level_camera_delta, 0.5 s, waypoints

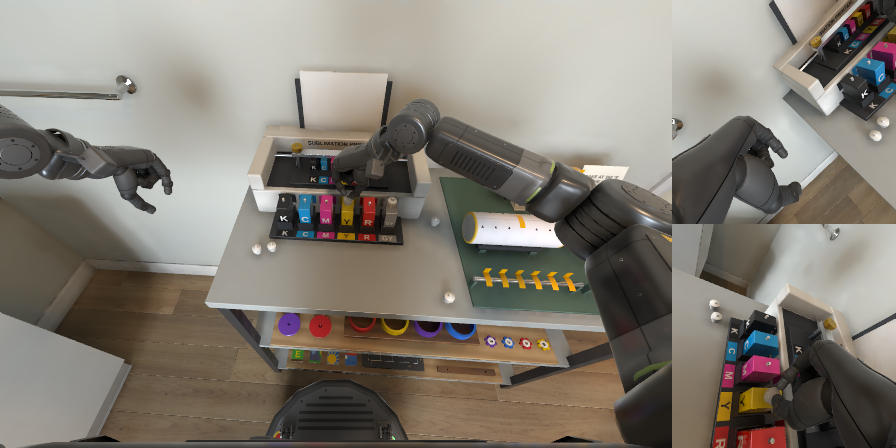R 29 441 444, -1 100 0, -86 -1 51, 0, tips 16 36 122, 17 57 124, 7 44 74, -10 40 66, -22 39 59. L -341 373 362, 1 100 0, -27 0 -96, 21, tips 15 -22 124, 15 -72 126, 7 -44 74, -10 -40 66, -21 -39 59. Base. Head 0 50. Camera 564, 0 78 62, 100 0 0

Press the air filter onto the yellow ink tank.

R500507500t502526490i504473489m500500498r500500497l501500498 L500500500500500500499t500500500i500500500m500500500r500500500l500500500
